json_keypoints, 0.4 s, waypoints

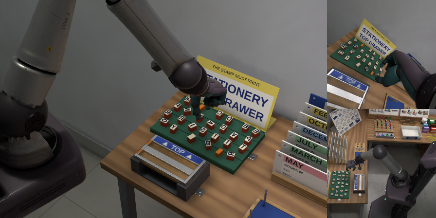R 522 -68 191, -1 0 -100, 97 25 -1, 18, tips 15 23 124, 16 70 126, 6 44 74, -10 40 66, -21 39 60. Base. Camera -167 -778 1087, 46 59 -67, 77 -63 -3
{"arm": {"points": [522.6, -67.6, 311.4, 503.0, -72.9, 191.6, 540.3, -63.3, 191.2], "thumb": [15.2, 23.3, 124.0], "index": [15.5, 69.9, 125.6], "middle": [6.4, 43.7, 74.4], "ring": [-10.2, 39.9, 65.8], "little": [-21.5, 39.2, 59.6]}, "base": [0.0, 0.0, 0.000]}

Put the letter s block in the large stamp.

{"arm": {"points": [593.2, 7.7, 186.9, 574.3, 1.9, 67.0, 611.0, 13.5, 66.9], "thumb": [15.3, 23.3, 124.1], "index": [15.2, 69.3, 125.0], "middle": [6.3, 44.1, 74.3], "ring": [-10.3, 39.9, 65.5], "little": [-21.1, 38.9, 60.2]}, "base": [0.0, 0.1, 0.000]}
